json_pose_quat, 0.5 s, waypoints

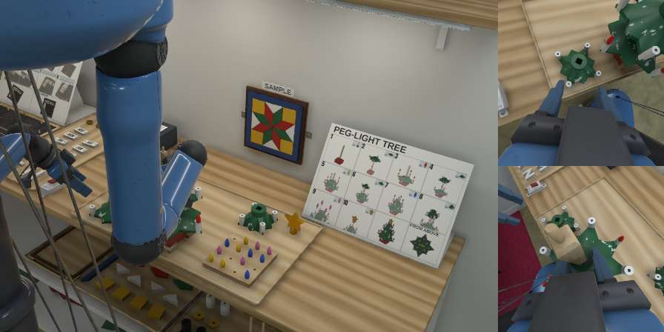R 455 -43 180, 37 56 -74, 84 -55 0, 42. L 408 196 140, 45 -38 -81, -64 -77 0, 62. Base. Camera -604 -678 989, 80 30 -52, 37 -93 4
{"right": {"position": [0.455, -0.043, 0.180], "rotation": [0.168, -0.821, -0.444, -0.316], "gripper": 0.042}, "left": {"position": [0.408, 0.196, 0.140], "rotation": [0.107, 0.893, -0.324, 0.293], "gripper": 0.062}, "base": [0.000, 0.000, 0.000]}

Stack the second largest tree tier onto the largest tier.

{"right": {"gripper": 0.062}}
